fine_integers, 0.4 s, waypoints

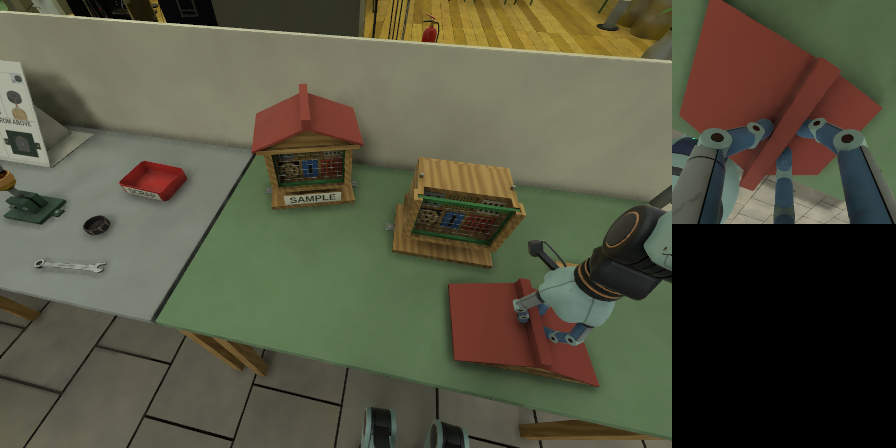R 305 -113 82, 0 -1 -100, 2 -100 1, 27, tips 0 -22 147, 18 11 147, -19 11 147. Base. Camera 56 224 600, 61 12 -79, 19 -98 0
30550,-11268,8178,31341,295,55,2745,0,-2158,14732,1813,1126,14747,-1912,1138,14702,0,0,0

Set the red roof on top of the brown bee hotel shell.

30529,-11251,8154,31336,300,83,768,0,783,12865,-1546,-1024,12085,1365,-927,12147,0,-1,0
